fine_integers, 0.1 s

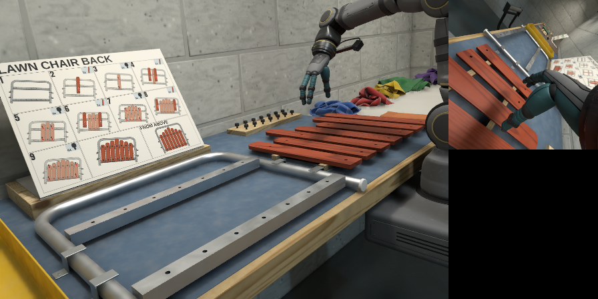R 386 30 134, 0 0 -100, 1 100 0, 81, tips 13 -10 103, 20 89 104, 5 90 105. Base. Camera -169 863 289, 73 -63 -27, -67 -73 -10
38641,2988,13442,-114,-31414,36,8060,1266,-1032,10331,1962,8887,10432,501,8963,10528,0,0,0

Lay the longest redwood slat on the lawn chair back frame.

38634,2942,13021,-115,-31413,36,8060,1266,-933,10330,1971,8492,10530,532,8763,10528,7,-1,0
